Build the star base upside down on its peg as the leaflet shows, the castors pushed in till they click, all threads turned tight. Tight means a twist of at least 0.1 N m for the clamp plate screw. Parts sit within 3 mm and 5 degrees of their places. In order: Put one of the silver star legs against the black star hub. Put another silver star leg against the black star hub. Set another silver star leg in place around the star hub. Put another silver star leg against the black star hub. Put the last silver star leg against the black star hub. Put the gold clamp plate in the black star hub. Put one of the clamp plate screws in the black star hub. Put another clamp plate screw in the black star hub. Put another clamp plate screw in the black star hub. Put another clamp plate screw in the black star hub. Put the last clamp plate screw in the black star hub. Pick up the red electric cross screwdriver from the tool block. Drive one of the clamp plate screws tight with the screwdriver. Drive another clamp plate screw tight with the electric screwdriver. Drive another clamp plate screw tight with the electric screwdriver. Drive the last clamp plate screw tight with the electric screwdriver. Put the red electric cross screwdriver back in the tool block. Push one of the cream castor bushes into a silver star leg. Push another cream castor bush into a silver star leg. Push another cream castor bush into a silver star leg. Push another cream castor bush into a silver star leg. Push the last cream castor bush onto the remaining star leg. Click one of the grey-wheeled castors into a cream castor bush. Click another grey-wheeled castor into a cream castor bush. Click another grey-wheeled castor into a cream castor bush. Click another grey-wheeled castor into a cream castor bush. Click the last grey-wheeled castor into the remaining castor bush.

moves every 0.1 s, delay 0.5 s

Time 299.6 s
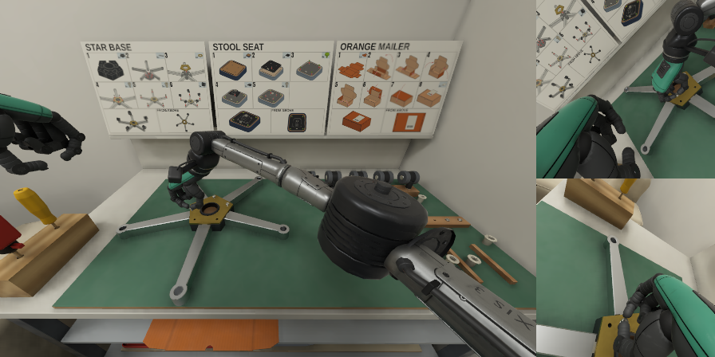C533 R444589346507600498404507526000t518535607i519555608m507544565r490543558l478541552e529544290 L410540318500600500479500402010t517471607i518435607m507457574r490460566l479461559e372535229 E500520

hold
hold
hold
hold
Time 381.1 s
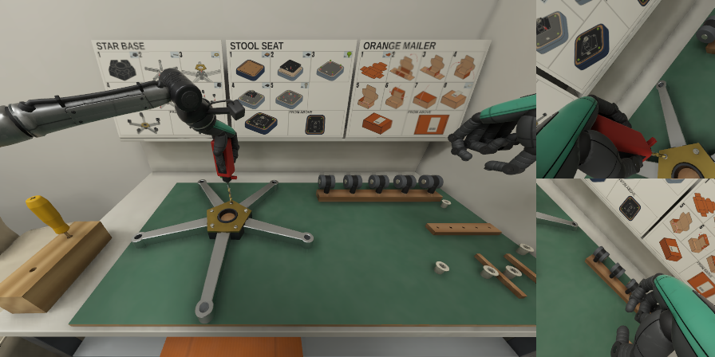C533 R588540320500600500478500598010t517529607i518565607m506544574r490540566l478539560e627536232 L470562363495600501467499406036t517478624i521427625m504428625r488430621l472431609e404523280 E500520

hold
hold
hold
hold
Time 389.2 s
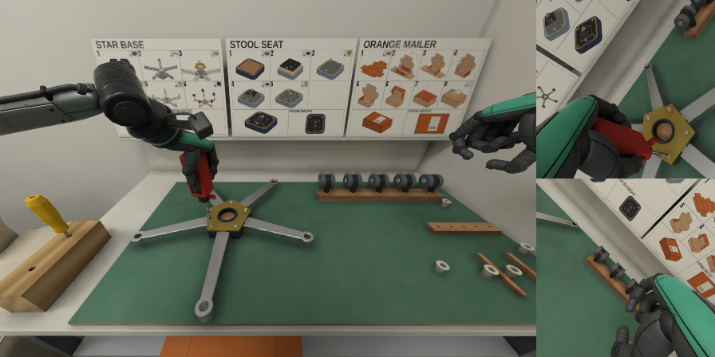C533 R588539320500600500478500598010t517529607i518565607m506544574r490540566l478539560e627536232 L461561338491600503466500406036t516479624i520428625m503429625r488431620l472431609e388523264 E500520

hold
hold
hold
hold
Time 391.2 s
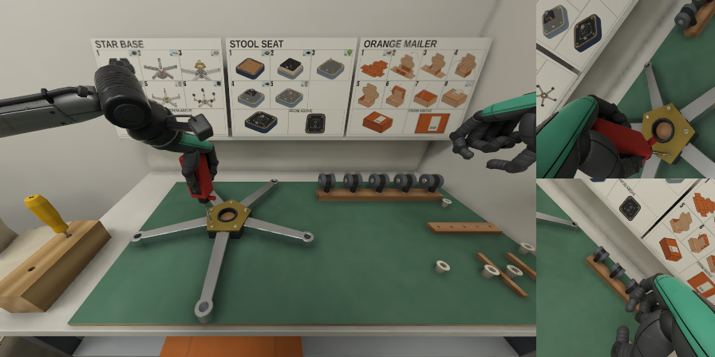C533 R588539320500600500478500598010t517529607i518565607m506544574r490540566l478539560e627536232 L461561338491600503466499406036t517478624i520427625m503429625r488431620l472431609e388523264 E500520

hold
Lt486462484
hold
hold
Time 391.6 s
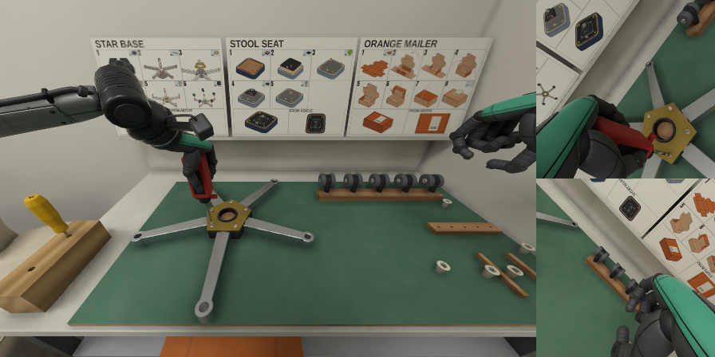C533 R588539320500600500478500598010t517529607i518565607m506544574r490540566l478539560e627536232 L461561338491600503468500405034t525475623i518424625m503429625r488434619l472431609e388523264 E500520

L499502500500497500500t489460483i501529491
L499499500499491500500
L499499500500489501500
L499498500500488501500e506492504
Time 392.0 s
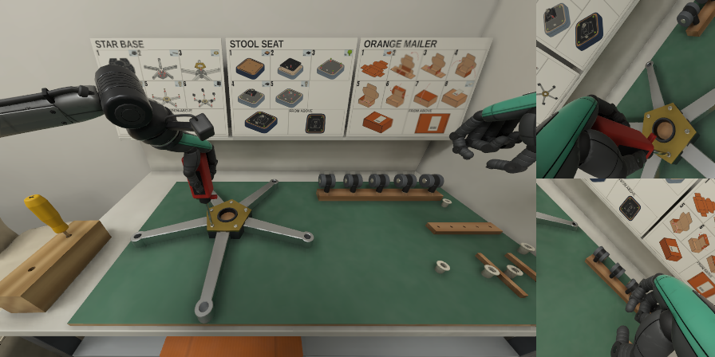C533 R588539320500600500478500598010t517529607i518565607m506544574r490540566l478539560e627536232 L461561338491600502468500405035t522476624i519425625m504429625r488433620l472431609e388523264 E500520

L500497500500489500500
L500497500500490500500
L499496499501491501500t490459482m501511496r501505499
L499495499501492501500
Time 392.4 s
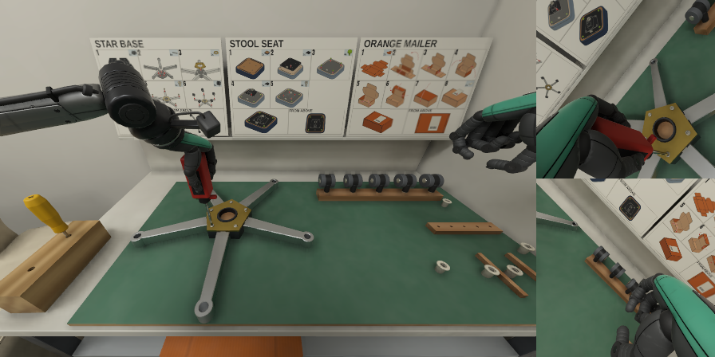C533 R588539319500600500478500598010t517529607i518565607m506544574r490540566l478539560e627536232 L461561338491600501477499403035t520477624i519426625m504429625r488433620l472431609e389522265 E500520

L500495500500496500500
L500494499500499500500i501527491
hold
hold
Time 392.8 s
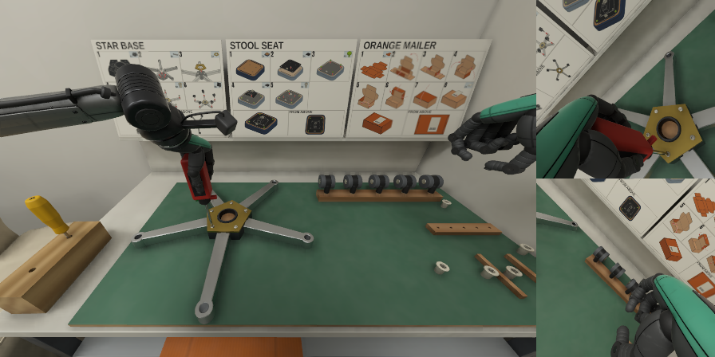C533 R588540320500600500478500598010t517529607i518565607m506544574r490540566l478539560e627536232 L461562338491600499495499400036t517478624i520427625m504429625r488431620l472431609e391520267 E500520

Li499525492
hold
L501495499
L501496499500498500500
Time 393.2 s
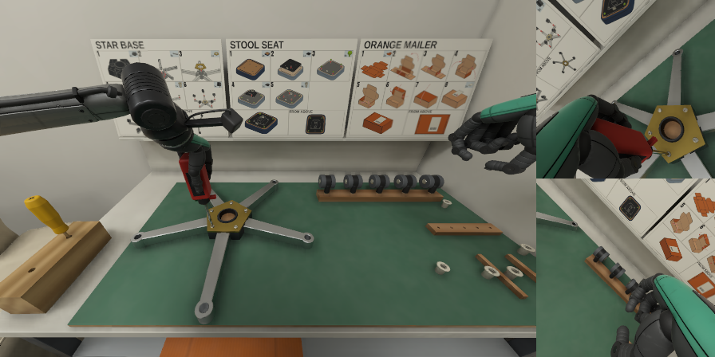C533 R588540320500600500478500598010t517529607i518565607m506544574r490540566l478539560e627536231 L461561338491600499502499400036t515478624i522427626m504428626r488430621l472431609e393519268 E500520

L500497499500495500500
L500498499500494501500
L500497499500493501500
L500496499t498458482r500508498
L500495499
L500494498t501458483i498523493
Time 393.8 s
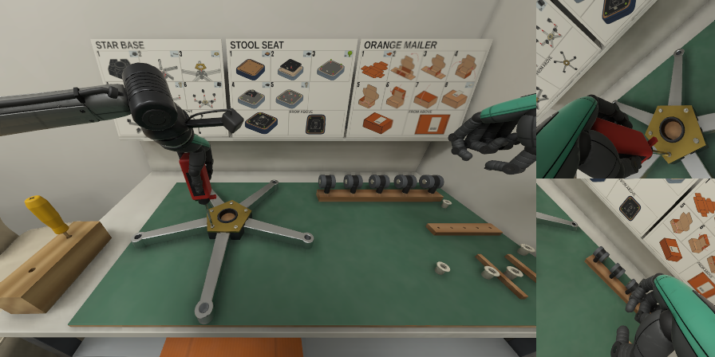C533 R588540320500600500478500598010t517529607i518565607m506544574r490540566l478539560e628536232 L461562338491600499504499400036t514478624i522427626m505428626r488429621l472431609e393519268 E500520

hold
hold
L500496499499499500500t502458483e502496500
L500497499499497500500e502495500
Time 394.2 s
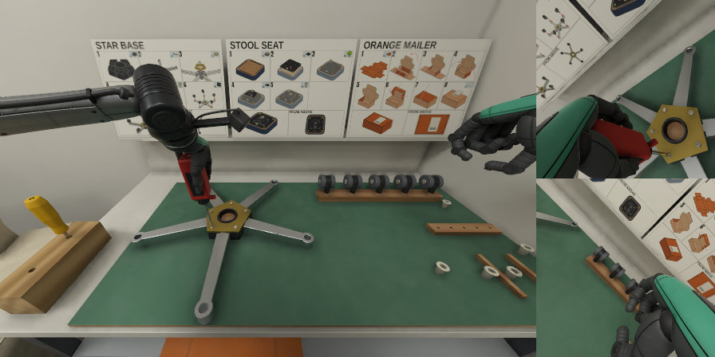C533 R588540320500600500478500598010t517529607i518565607m506544574r490540566l478539560e627536232 L461562338491600498514500401036t511479624i523428625m505428626r488428621l472431609e395519270 E500520

L500497498500497500500t504458483
L500499498500497500500
L500500499499498501500
L500498500t506458483m499513495
hold
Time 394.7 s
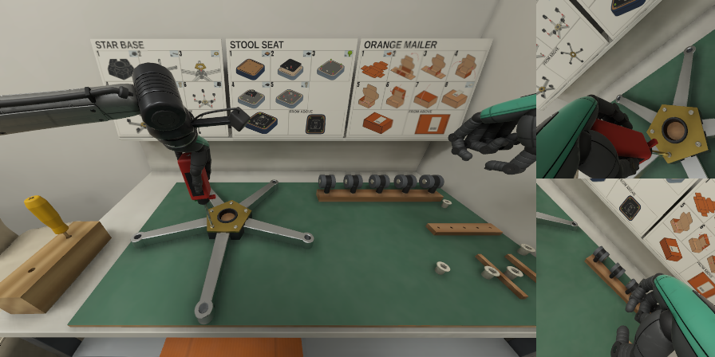C533 R588540320500600500478500598010t517529607i518565607m506544574r490540566l478539560e627536232 L461561338491600498514499401036t511479624i522428625m505428626r488427621l472431609e395518269 E500520

hold
hold
Lt506457482
L501497500500501500500
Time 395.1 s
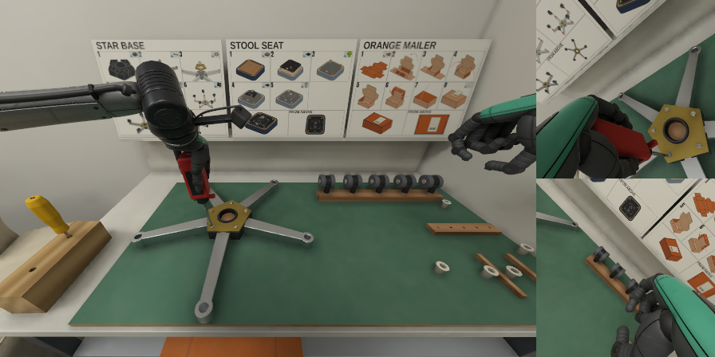C533 R588540320500600500478500598010t517529607i518565607m506544574r490540566l478539560e627536232 L460561338491600498518499402036t511479624i522429625m505428626r488427621l472431609e396517270 E500520

L507491503500504500500
L514484508500508500500
L521486513500513501500
L526493515500516501500
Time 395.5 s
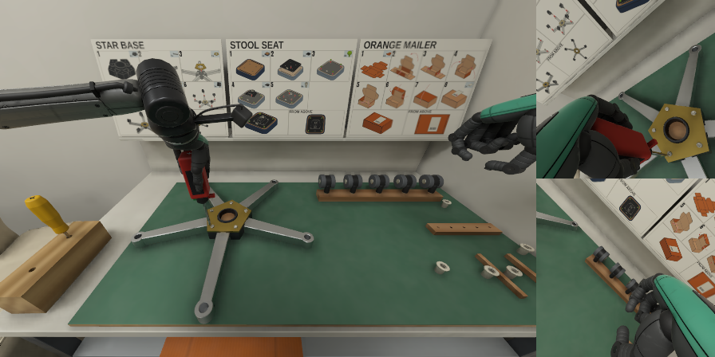C533 R588540320500600500478500598010t517529607i518565607m506544574r490540566l478539560e627536232 L460561338491600497518499402036t512479624i522428625m504428625r488428621l472431609e396517270 E500520

L528498517500517501500
L528498517501518501500e517499512
L527500517501518501500t506457482i498524492e516500511
L526500516501517501500e516504512
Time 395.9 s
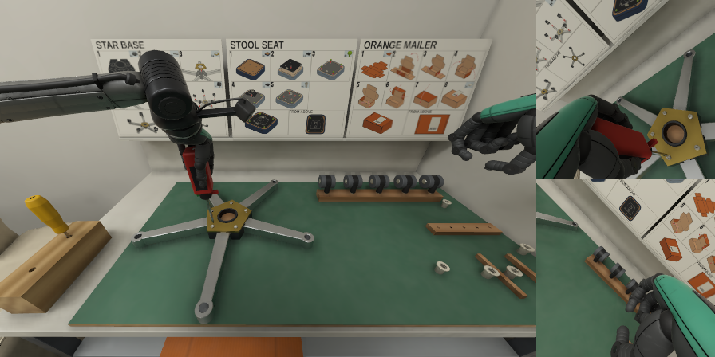C533 R588540320500600500478500598010t517529607i518565607m506544574r490540566l478539560e627536232 L464557340491600498512499401036t514479624i522428625m504428625r488429621l472431609e398516272 E500520

L521504512500514500500e513505510
L514508508500509500500e508504506
L507505504501504500500
hold
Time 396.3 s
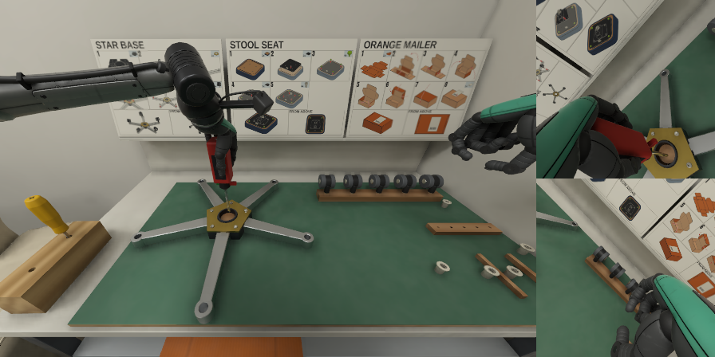C533 R588540320500600500478500598010t517529607i518565607m506544574r490540566l478539560e627536232 L475556347488599500487498401036t514479624i522428625m504428625r488429621l472431609e405516277 E500520

hold
hold
hold
hold
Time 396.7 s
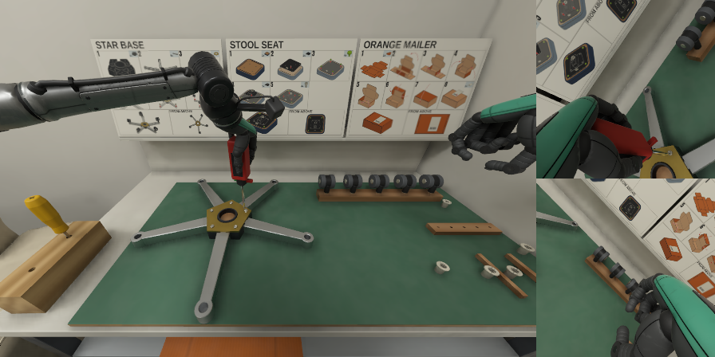C533 R588540320500600500478500598010t517529607i518565607m506544574r490540566l478539560e627536232 L484558353487599502467498406036t516479624i520428625m503429625r488430620l472431609e411517281 E500520

L499501498t502457483i500526492r500507498
L499502497
L499503497
L500504498
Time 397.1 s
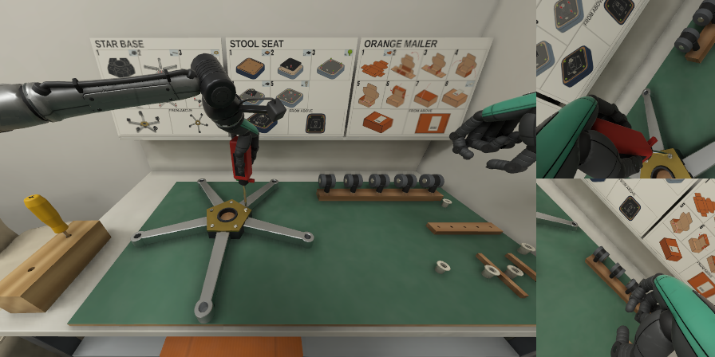C533 R588539320500600500478500598010t517529607i518565607m506544574r490540566l478539560e627536232 L485558353487599503466499406036t516479624i520428625m503429625r488430620l472431609e411517282 E500520

L500505499
L500507500
hold
L499507500
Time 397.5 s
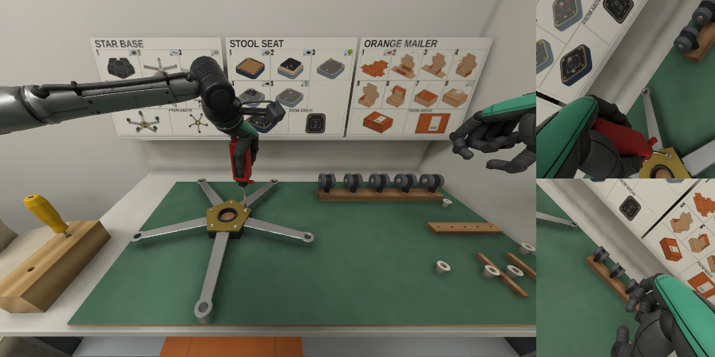C533 R588540320500600500478500598010t517529607i518565607m506544574r490540566l478539560e627536232 L484559353487599503466499406036t516479624i521428625m503429625r488431620l472431609e410517281 E500520

hold
hold
hold
L499507501t501457482m501511496r500506499
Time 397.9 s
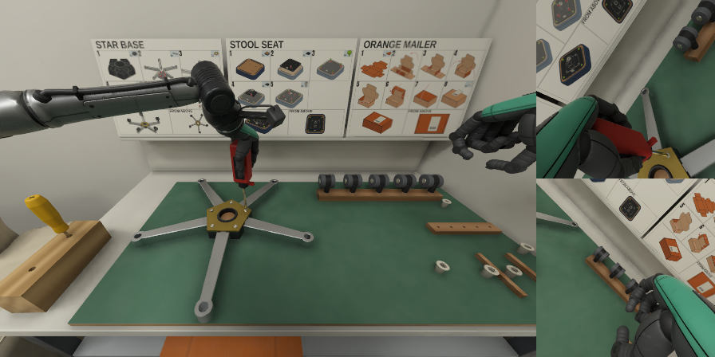C533 R588540320500600500478500598010t517529607i518565607m506544574r490540566l478539560e627536232 L485560353488599504466499406036t516479624i521428625m503429625r488431620l472431609e410518282 E500520

hold
L498507500
L498507500
hold
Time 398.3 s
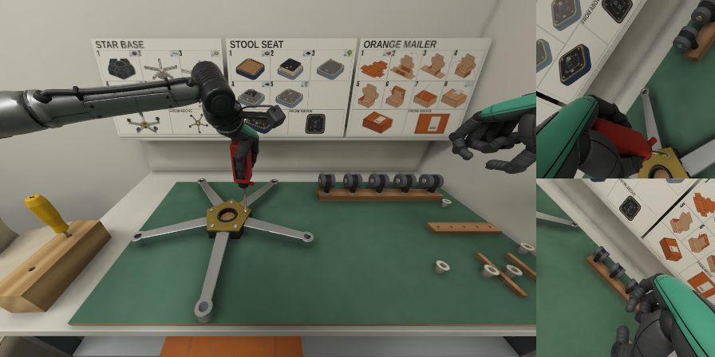C533 R588540320500600500478500598010t517529607i518565607m506544574r490540566l478539560e627536232 L485560353488599504466499406036t516479624i521428625m503429625r488431620l472431609e410518282 E500520

L499507500
hold
L499507500
hold
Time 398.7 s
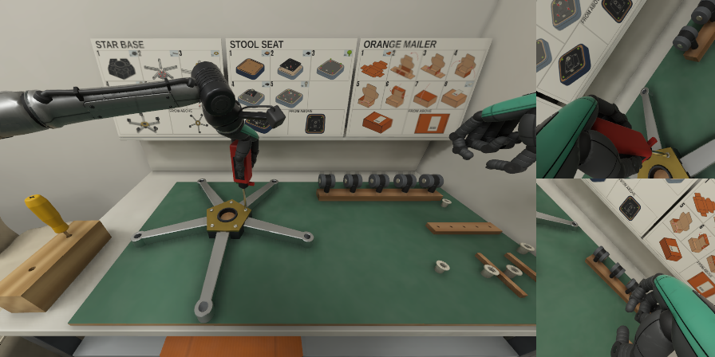C533 R588540320500600500478500598010t517529607i518565607m506544574r490540566l478539560e627536232 L484561353488599504466499406036t516479624i521428625m504429625r487430620l472431609e410518282 E500520

L498508501
hold
hold
L499507500
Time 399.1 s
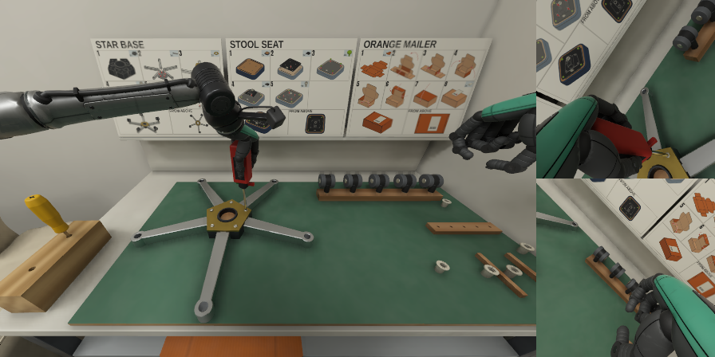C533 R588539320500600500478500598010t517529607i518565607m506544574r490540566l478539560e627536232 L485561353488599504466499406036t516479624i521428625m504429625r487430620l472431609e410518282 E500520

hold
hold
hold
hold
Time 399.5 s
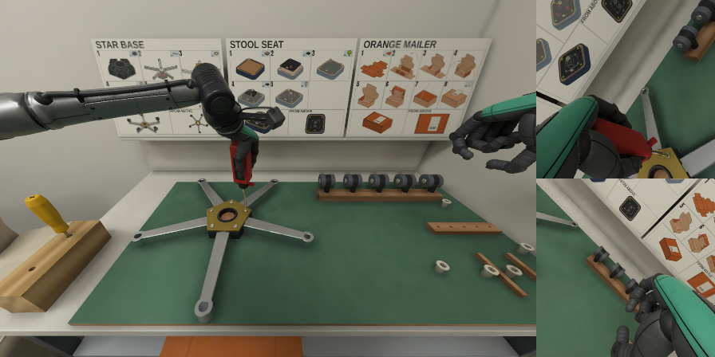C533 R588539320500600500478500598010t517529607i518565607m506544574r490540566l478539560e627536232 L484561353488599504466500406036t516479624i521428625m504429625r487430620l472431609e410519282 E500520

hold
hold
L498505500
hold
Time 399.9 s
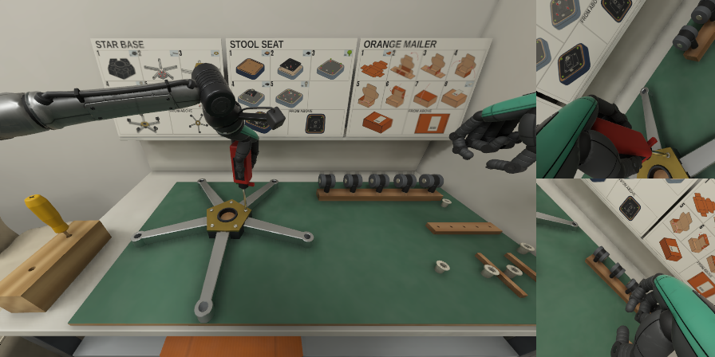C533 R588539320500600500478500598010t517529607i518565607m506544574r490540566l478539560e627536232 L485561353488599504466499406036t515479624i521428625m504429625r487430620l472431609e410519282 E500520

L499504500
hold
hold
hold
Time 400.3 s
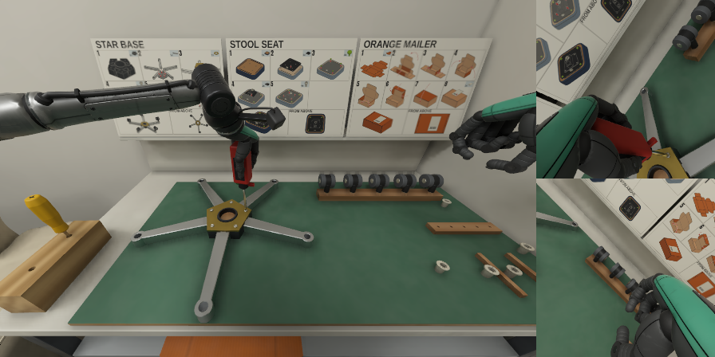C533 R588539320500600500478500598010t517529607i518565607m506544574r490540566l478539560e627536232 L485561353488599504466499406036t516479624i521428625m504429625r487430620l472431609e410519282 E500520

hold
hold
hold
hold
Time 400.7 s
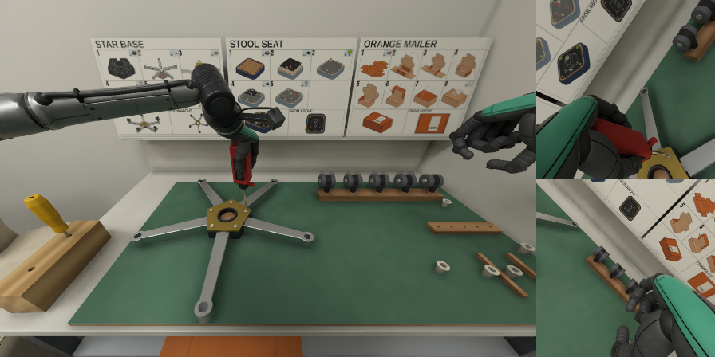C533 R588539320500600500478500598010t517529607i518565607m506544574r490540566l478539560e627536232 L484561353488599504466499406036t516479624i521428625m504429625r487430620l472431609e410519282 E500520

hold
hold
hold
hold
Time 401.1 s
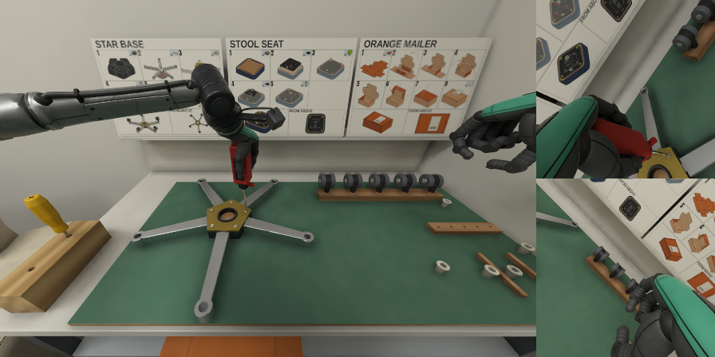C533 R588539320500600500478500598010t517529607i518565607m506544574r490540566l478539560e627536232 L484561353488599504466499406036t516479624i521428625m504429625r487430620l472431609e410519282 E500520

hold
hold
hold
hold
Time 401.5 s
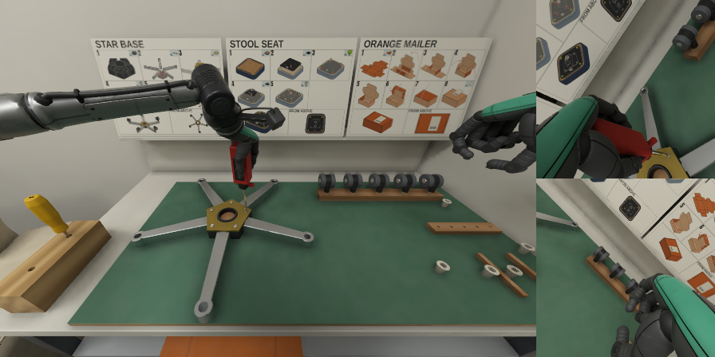C533 R588539320500600500478500598010t517529607i518565607m506544574r490540566l478539560e627536232 L484561353488599504466499406036t516479624i521428625m504429625r487430620l472431609e410519282 E500520

Lt500457482r501507498
hold
hold
hold
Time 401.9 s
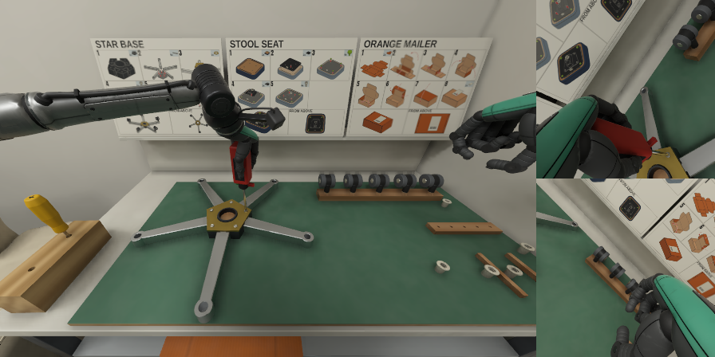C533 R588539320500600500478500598010t517529607i518565607m506544574r490540566l478539560e627536232 L484561353488599504467499406036t516479624i521428625m504429625r487430620l472431609e410519282 E500520

hold
hold
L500501501499497500500
L500500501499493501500t496458482i500527491
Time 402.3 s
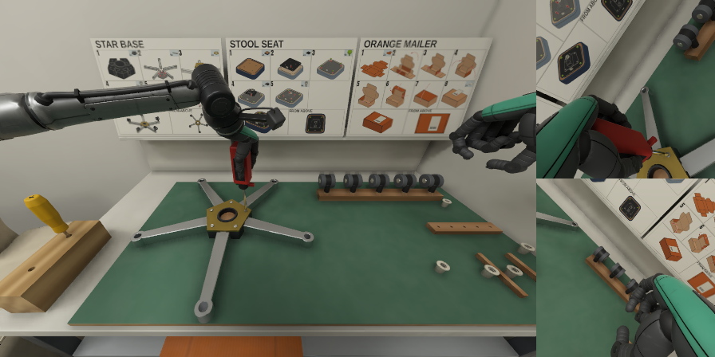C533 R588539320500600500478500598010t517529607i518565607m506544574r490540566l478539560e627536232 L484561353488599503467499406036t516479624i520427625m504429625r488431620l472431609e410519282 E500520

L500499501500490501500
L500498501500489500500
L499498500500489500500
L499497500500490501500
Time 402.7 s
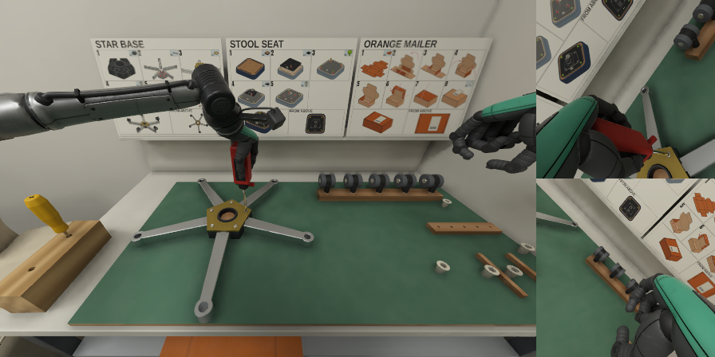C533 R588539320500600500478500598010t517529607i518565607m506544574r490540566l478539560e627536232 L484561353488599503468499405036t518478624i520427626m504429625r488432620l472431609e410519282 E500520

L500496500500491501500
L500495500500493500500
L500495500500496500500e505494500
hold
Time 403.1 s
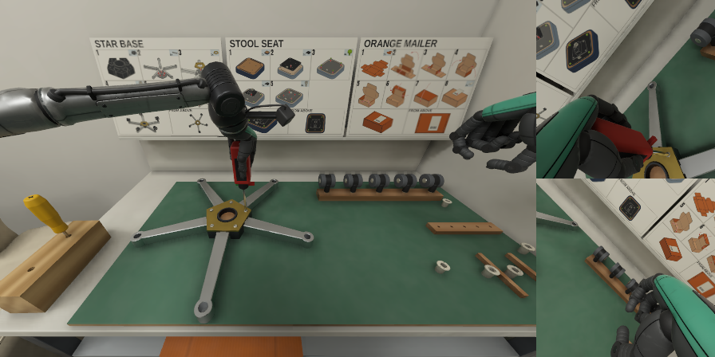C533 R588539320500600500478500598010t517529607i518565607m506544574r490540566l478539560e627536232 L484561353487599500484498401036t518478624i520427625m504429625r488432620l472431609e413517283 E500520

Lt499458482r501506499
L500499499
hold
Lt504458483i500524492r500508498
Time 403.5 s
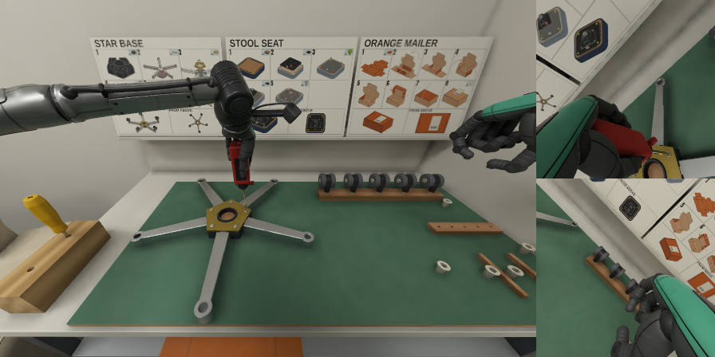C533 R588539319500600500478500598010t517529607i518565607m506544574r490540566l478539560e627536232 L484561353487599499497498400036t515479624i520428625m504428625r488430620l472431609e416516283 E500520

L498498498
L489491494
L478484489
L465486483t506457483
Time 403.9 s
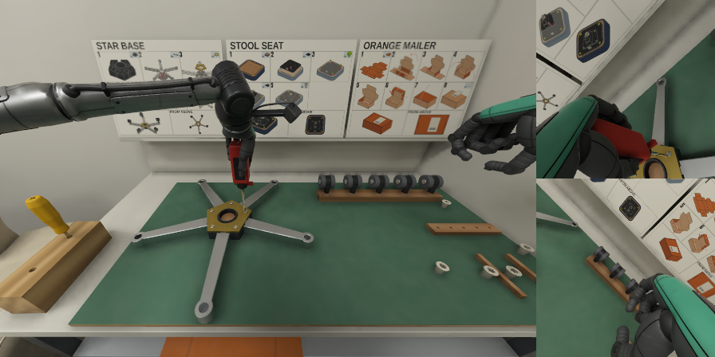C533 R588540320500600500478500598010t517529607i518565607m506544574r490540566l478539560e627536232 L484561354487599499497498400036t510479624i520429625m504428625r488428621l472431609e416515284 E500520

L456493479500501501500
L452496478e458506471
L451498477500501500500e460506467
L452498477499501500500t506457483
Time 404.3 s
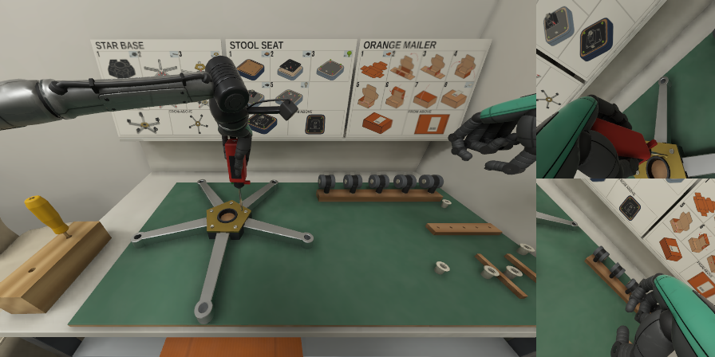C533 R588540320499600500478500598010t517529607i518565607m506544574r490540566l478539560e627536232 L481558352487599499497499400036t511479624i521429625m504428625r488428621l472431609e414515283 E500520

L452498477
L451498477500501501500
L451498477500502501500
L452498477t506457483
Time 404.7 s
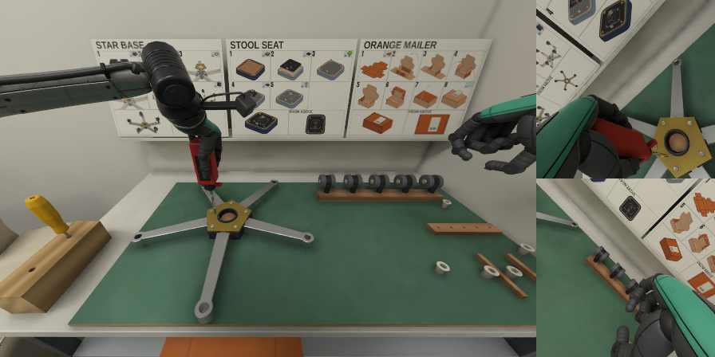C533 R588540320500600500478500598010t517529607i518565607m506544574r490540566l478539560e627536232 L462556343487599500496499400036t512479624i521429625m504428625r488428621l472431609e399516273 E500520

L452498477499501500500
L452498477
L452498478
L452499478500501501500
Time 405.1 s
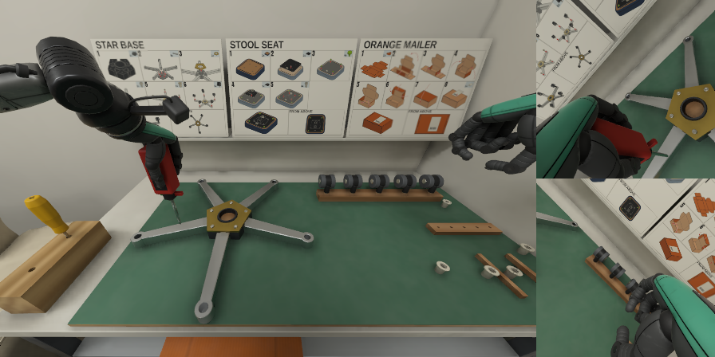C533 R588540320499600500478500598010t517529607i518565607m506544574r490540566l478539560e627536232 L441555333487599500495499400036t513479624i521428625m504428625r488429621l472431609e383522257 E500520

L452498477
L452498477499501500500
L452498477499501500500e501521469
L452498477500501500500e503522473
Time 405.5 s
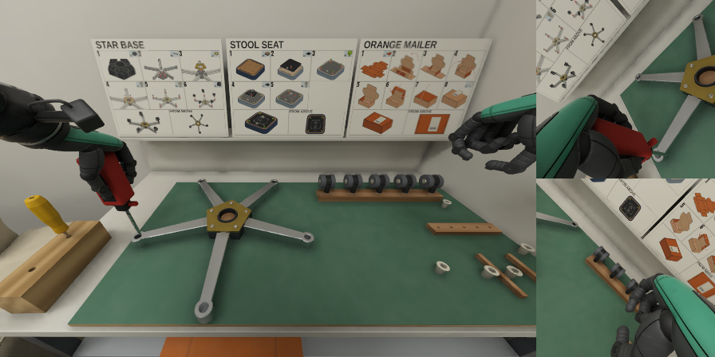C533 R588540320499600500478500598010t517529607i518565607m506544574r490540566l478539560e627536232 L421555324487599500493499400036t515479624i521428625m504429625r488430620l472431609e374532239 E500520

L454498478500501500500
L460497481
L468499484499501501500
L482498491
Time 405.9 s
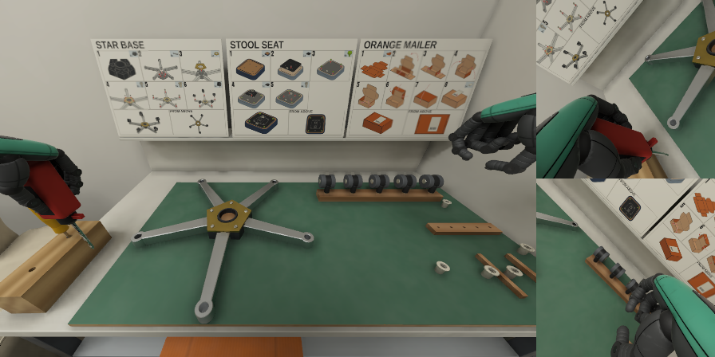C533 R588540320500600500478500598010t517529607i518565607m506544574r490540566l478539560e627536232 L400555314487599500491499400036t515479624i521428625m504429625r488430620l472431609e371541222 E500520

hold
hold
hold
L500498500
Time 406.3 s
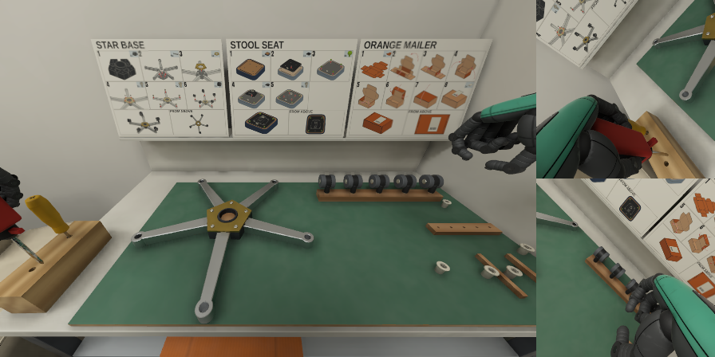C533 R588540320500600500478500598010t517529607i518565607m506544574r490540566l478539560e628536232 L381554305487599501490500400036t515479624i521428625m504429625r488430620l472431609e372549211 E500520

hold
L501499500501498500500t505457482
L503501499501496500500
L503503499501496500500
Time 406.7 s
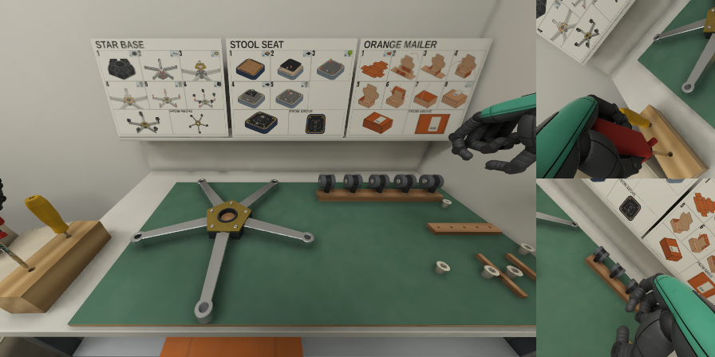C533 R588540320500600500478500598010t517529607i518565607m506544574r490540566l478539560e627536232 L378554304487599500489499401036t515479624i521428625m504429625r488430620l472431609e373550209 E500520

L502505499500497500500
L501508499
L500511499500500500500
L500514500
